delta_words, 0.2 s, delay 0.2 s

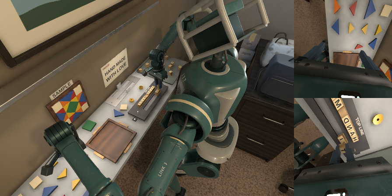R 66 730 784, 10 99 -4, -68 10 73, 17. L -256 639 264, -1 100 0, -77 -1 63, 110. Base. Camera 802, -1 73 68, 100 1 0

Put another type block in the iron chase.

R left 23 near 38 tipnear 3 ccw 17 tipleft 1 close 8 L up 1 tipaway 0 B500500500
